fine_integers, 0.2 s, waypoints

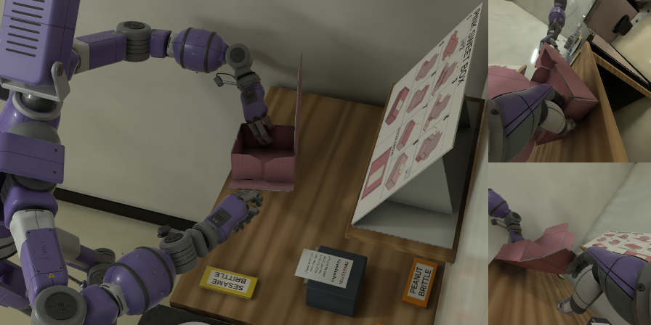R 515 -192 980, 54 41 -74, 59 44 68, 52, tips 15 13 124, 23 80 125, 6 80 125, -10 40 66. L 608 152 869, 38 -29 -88, 14 96 -25, 3, tips 15 -46 123, 22 -64 124, 5 -64 123, -10 -43 56. Base. Camera 418 -1266 2304, 6 68 -73, 99 -13 -4
51525,-19228,97961,11887,23854,9333,5220,1531,1305,12423,2326,8012,12536,625,8038,12510,-1010,4037,6636,60802,15208,86940,1225,27026,-3879,339,1506,-4582,12317,2187,-6411,12396,494,-6432,12268,-1000,-4342,5564,0,0,0

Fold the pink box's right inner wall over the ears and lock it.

51758,-18589,98923,11961,24086,8888,5274,1511,1264,12417,2344,8037,12536,623,8123,12530,-1012,4037,6644,60646,14782,86302,1614,27105,-2118,11,2167,-8437,9804,2053,-4549,11720,510,-4966,11688,-1001,-4338,5573,-3,-7,-2
